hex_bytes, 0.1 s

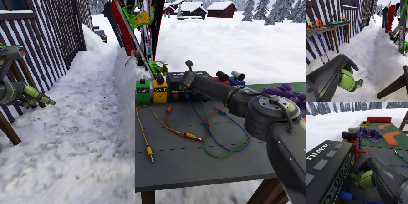R 239 385 665, -4 80 60, 100 2 5, 0, tips 14 38 124, 15 60 126, 7 45 62, -10 43 56, -22 42 51. L -371 269 439, 40 76 51, 78 0 -62, 17, tips 15 -24 124, 15 -69 126, 6 -43 75, -10 -40 66, -22 -39 60. Base. Camera 1219, 0 54 84, 100 0 0

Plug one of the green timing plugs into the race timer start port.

80A7F880A800800800FFF800800800800800800800800800800800800800800800800800800800800800D11800800800800800800800800800800800800800800800800800800
